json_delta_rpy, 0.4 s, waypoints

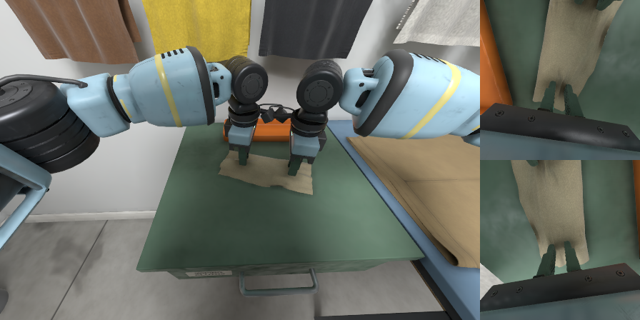R 528 -140 838, 0 -1 -100, 98 -21 0, 18. L 566 -12 837, 1 -1 -100, -97 22 -1, 18. Base. Head 0 45. Camera 242 0 1152, 71 0 -71, 0 -100 0

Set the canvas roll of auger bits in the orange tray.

{"right": {"position": {"x": -5.3, "y": -25.2, "z": 11.9}, "grip": 0.28}, "left": {"position": {"x": 9.8, "y": 26.3, "z": 13.1}, "rotation": {"roll": 0.3, "pitch": 0.3, "yaw": -0.4}, "grip": 0.27}, "head": {"pan": -0.1, "tilt": -0.2}}
